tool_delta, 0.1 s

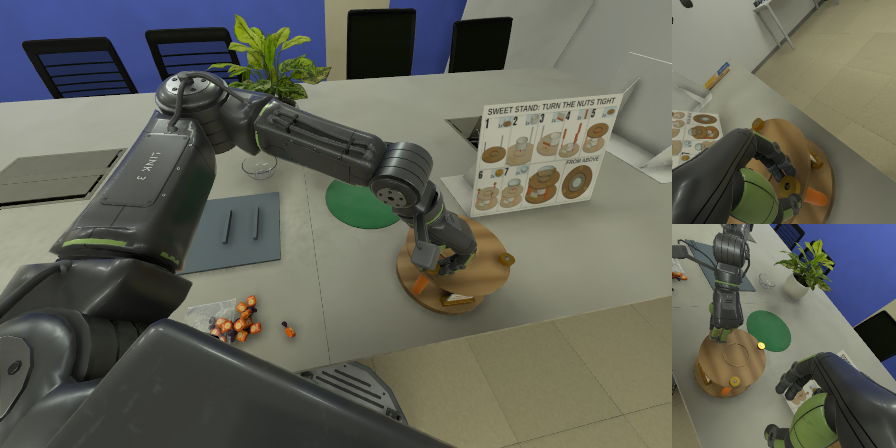R 436 165 191, 1 100 -3, -63 2 77, 36, tips 15 21 125, 23 72 125, 6 73 125, -10 40 66, -22 39 60. L 185 376 209, 0 100 0, -100 0 5, 19, tips 17 -28 124, 24 -61 125, 6 -63 125, -10 -43 56, -22 -42 51. Base. Head 20 50. Camera 510, 0 77 64, 100 0 0

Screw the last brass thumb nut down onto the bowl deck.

R500500501500500500501t500500500i500500500m500500500r500500499l500500500 L498499499501501538485t499486496i498506498m500506497r500500500l501501500 B500500500
